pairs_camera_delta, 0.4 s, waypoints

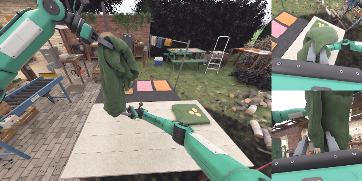R -103 153 686, -76 -27 -59, -39 -53 75, 47. L -122 -214 434, 75 28 60, 39 54 -74, 7. Base. Head -2 36. Camera 861, 0 -81 -59

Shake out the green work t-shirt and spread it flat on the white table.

R: position x=+0 y=+0 z=+0 grip=-38 | L: position x=+0 y=+0 z=+0 rotation rx=+0.0 ry=+0.0 rz=-0.1 grip=-1 | base forward=+0 left=+0 turn_left=+0.0
